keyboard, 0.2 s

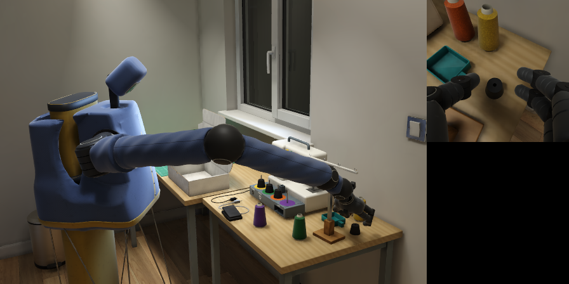R 541 781 1597, 42 70 58, 81 0 -59, 56, tips 0 -40 176, 15 39 178, -15 39 178. Camera 858, -1 27 96, 100 4 0

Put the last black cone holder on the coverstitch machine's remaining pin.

> w1 x1
